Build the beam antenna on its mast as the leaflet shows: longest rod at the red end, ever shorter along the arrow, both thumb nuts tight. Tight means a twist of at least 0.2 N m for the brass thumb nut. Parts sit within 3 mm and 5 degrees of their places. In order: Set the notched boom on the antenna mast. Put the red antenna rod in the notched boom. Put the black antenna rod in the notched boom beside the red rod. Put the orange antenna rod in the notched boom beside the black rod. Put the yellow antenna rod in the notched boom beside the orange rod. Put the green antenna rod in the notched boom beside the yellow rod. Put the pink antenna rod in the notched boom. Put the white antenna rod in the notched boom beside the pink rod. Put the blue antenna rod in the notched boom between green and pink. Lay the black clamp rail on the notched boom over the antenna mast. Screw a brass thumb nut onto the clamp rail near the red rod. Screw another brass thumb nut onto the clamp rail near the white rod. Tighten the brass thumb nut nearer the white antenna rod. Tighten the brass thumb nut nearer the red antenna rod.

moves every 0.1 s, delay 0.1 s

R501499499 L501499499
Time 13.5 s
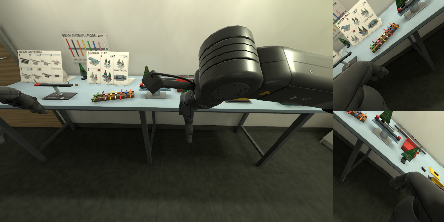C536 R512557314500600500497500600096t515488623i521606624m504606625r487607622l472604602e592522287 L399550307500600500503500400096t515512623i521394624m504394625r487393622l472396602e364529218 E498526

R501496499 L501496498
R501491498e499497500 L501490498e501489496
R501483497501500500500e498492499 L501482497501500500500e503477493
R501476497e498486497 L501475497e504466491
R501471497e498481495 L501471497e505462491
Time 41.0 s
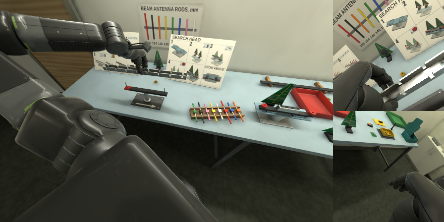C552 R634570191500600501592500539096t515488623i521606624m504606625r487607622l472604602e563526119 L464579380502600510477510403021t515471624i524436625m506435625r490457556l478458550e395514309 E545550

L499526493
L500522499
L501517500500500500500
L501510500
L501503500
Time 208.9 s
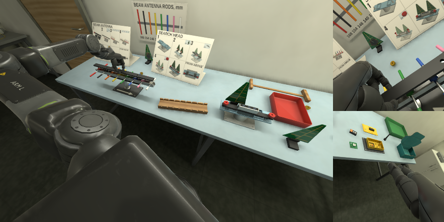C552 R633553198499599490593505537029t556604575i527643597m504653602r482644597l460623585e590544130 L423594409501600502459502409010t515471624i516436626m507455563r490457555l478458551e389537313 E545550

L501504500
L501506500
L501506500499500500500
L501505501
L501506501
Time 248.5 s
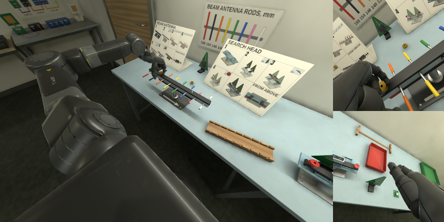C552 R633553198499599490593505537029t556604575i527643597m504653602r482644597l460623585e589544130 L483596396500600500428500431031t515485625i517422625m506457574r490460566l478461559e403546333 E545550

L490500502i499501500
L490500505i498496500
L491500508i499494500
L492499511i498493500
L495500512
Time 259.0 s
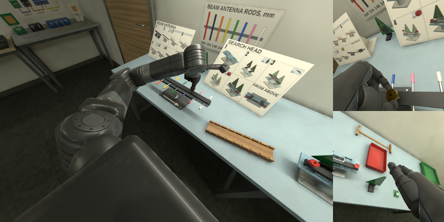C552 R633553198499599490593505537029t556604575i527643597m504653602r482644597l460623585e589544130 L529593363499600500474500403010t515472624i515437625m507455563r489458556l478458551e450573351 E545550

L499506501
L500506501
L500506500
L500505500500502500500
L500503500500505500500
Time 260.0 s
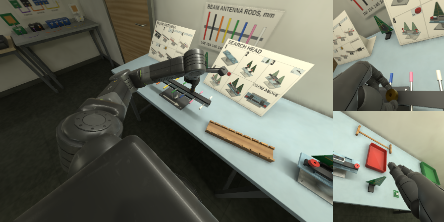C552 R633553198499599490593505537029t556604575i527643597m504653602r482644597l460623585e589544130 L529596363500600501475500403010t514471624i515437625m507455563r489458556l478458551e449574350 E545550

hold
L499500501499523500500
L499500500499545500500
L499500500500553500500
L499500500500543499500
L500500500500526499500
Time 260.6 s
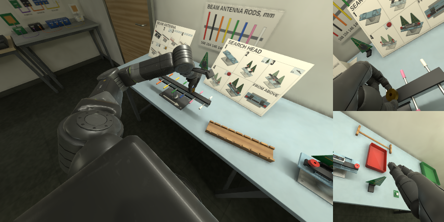C552 R633553198499599490593505537029t556604575i527643597m504653602r482644597l460623585e589544130 L529596363499600501431500427010t516471624i515437625m507455563r489458556l478458551e438571349 E545550

hold
L500500500
hold
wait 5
L497501497t500493499i501507499
L494501495t501500500i500501500
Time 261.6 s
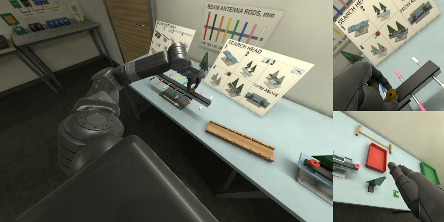C552 R633553198499599490593505537029t556604575i527643597m504653602r482644597l460623585e589544130 L529596363500600501421500439010t516471624i515437625m507455563r489458556l478458551e434570348 E545550

L492501493t500502500i500500499
L491501493499501501500t500504500i500501499
L490501492t500504500i501503499
L490501492t500504500i501506499
L494501490t500508501i502502499m500501504r500500503l501502502
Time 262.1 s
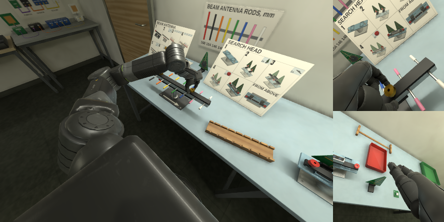C552 R633553198499599490593505537029t556604575i527643597m504653602r482644597l460623585e589544130 L526596361500600501420501439019t516473624i513424626m507455563r489458556l478458551e430569347 E545550

L498501488t499511500i502502498m500502507r500501504l501502503
L499502487i503505498m500502507r501503504l500502505
L499501488t500505500i503508499m500500506r500501505l500501504
L496500490i501510499m500499504r500500504
L493500493i500509500r500499503l501500502
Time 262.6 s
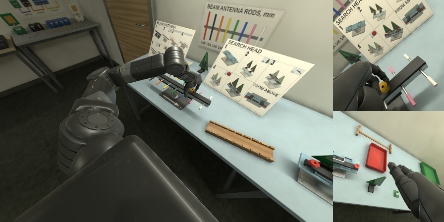C552 R633553198499599490593505537029t556604575i527643597m504653602r482644597l460623585e589544130 L526596356500600500420500440033t515485624i516416625m507457571r490460561l478461556e430569347 E545550

L490499498i499506500m500500502r500500502l501500502
L490500502r500500502
L490499506i499501500l500500502
L490500508i499498501r500500501l500500501
L491500511i499496501
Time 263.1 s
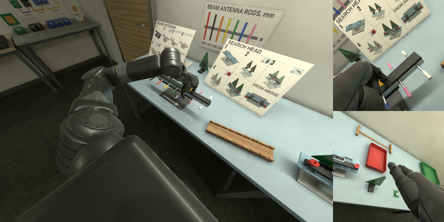C552 R633553198499599490593505537029t556604575i527643597m504653602r482644597l460623585e589544130 L522596355500600500420500440028t515485624i516428624m507457574r490459565l479461559e426567346 E545550

L493501514500499500500i499494501
L496501515i498492500
L500501515i498490500
L504501512i498489500
L508501509i498488501
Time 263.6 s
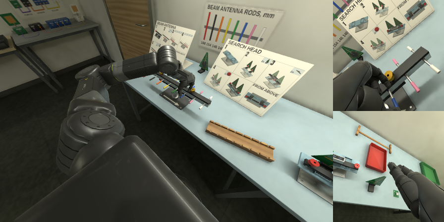C552 R633553198499599490593505537029t556604575i527643597m504653602r482644597l460623585e590544130 L519596359500600500421500439028t515485624i515428625m507457574r490460566l479461559e423565345 E545550

L511500504i499489501
L512500500i500491500
L512499496
L511499493i502499500
L510499490i502502500e509501504
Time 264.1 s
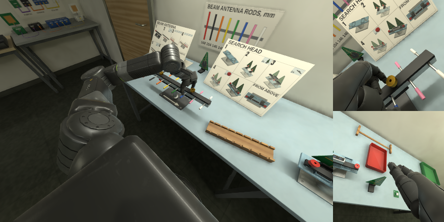C552 R633553198499599489593505537029t556604575i527643597m504653602r482644597l460623585e589544130 L522596361500600500421500439035t515485624i513414625m507457574r490460566l479461559e427568346 E545550

L508500488i503505501
L505500487i503507501
L501499487i502509501
L497499490i501511500
L494500493i500511500
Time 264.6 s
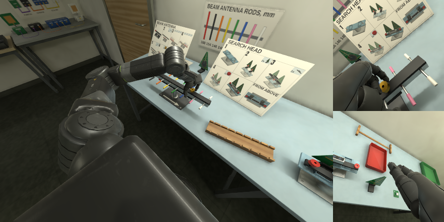C552 R633553198499599490593505537029t556604575i527643597m504653602r482644597l460623585e589544130 L525596356500600500421500439035t515485624i516414626m507457574r490460566l479461559e429568347 E545550

L491500498i500507499
L490500501
L490499505i499502499
L490500508i499500500
L491500512i498498500
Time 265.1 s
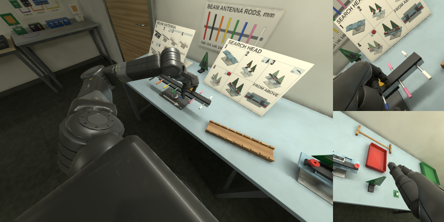C552 R633553198499599490593505537029t556604575i527643597m504653602r482644597l460623585e589544130 L522596354500600500420500439029t515485624i517426625m507457574r490460566l479461559e426566346 E545550

L493500514i498496500
L496501515i498493501
L500501514i498491501
L504501512i498490501
L508501508i498490500
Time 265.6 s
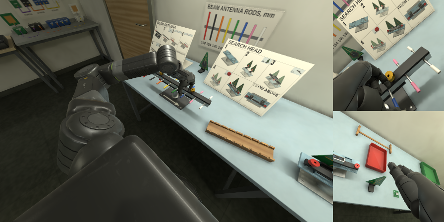C552 R633553198499599490593505537029t556604575i527643597m504653602r482644597l460623585e590544130 L519596359500600500421500439028t515485624i515428625m507457574r490460566l479461559e423564345 E545550

L510500504i499490500
L512500500i500491500
L513499496
L512500492
L510500489i502501501
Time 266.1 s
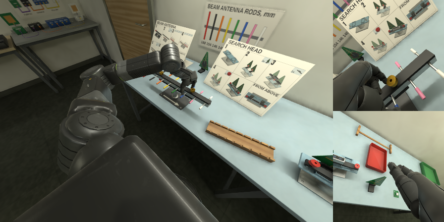C552 R633553198499599490593505537029t556604575i527643597m504653602r482644597l460623585e589544130 L522596361500600500421500439034t515485624i513416625m507457574r490460566l479461559e427567346 E545550

L508500488i503504501
L505499491i503507501
Li503510500
Li502511500
L500500499i501512499
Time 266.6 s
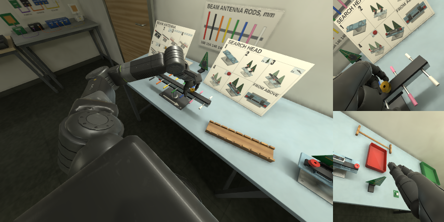C552 R633553198499599490593505537029t556604575i527643597m504653602r482644597l460623585e589544130 L525596357500600500421500439035t515485624i515413626m507457574r490460566l479461559e429568347 E545550

Li501512499
Li500512499
Li500512499
hold
Li499511499
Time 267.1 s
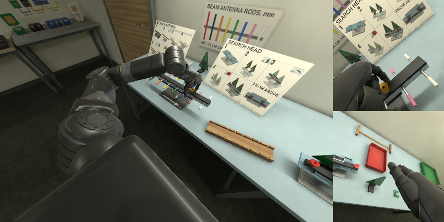C552 R633553198499599490593505537029t556604575i527643597m504653602r482644597l460623585e589544130 L526596357500600500421500439033t515485624i517419625m507457574r490460566l479461559e430568347 E545550

Li499511499
Li498511499
hold
hold
L496499498
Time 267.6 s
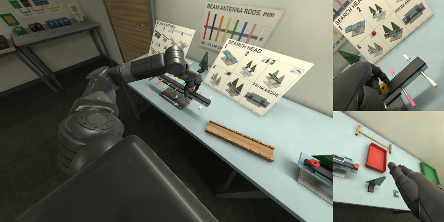C552 R633553198499599490593505537029t556604575i527643597m504653602r482644597l460623585e589544130 L526596357500600500420500440031t515485624i516421625m507457574r490460566l479461559e430569347 E545550

L495499495i499510499
L494499493
L492499495
L491500498i499503500
L490500502i499498500
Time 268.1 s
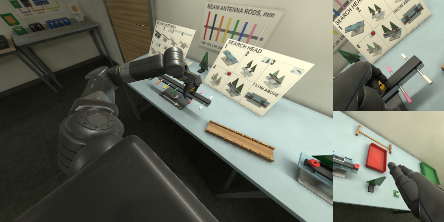C552 R633553198499599490593505537029t556604575i527643597m504653602r482644597l460623585e589544130 L524596354500600500420500439027t515485624i515430625m507457574r490460566l479461559e429568347 E545550

L491500504i500493501
L490499507i501492501
L491500511i500491501
L493500514i499491500
L497500515i498490500
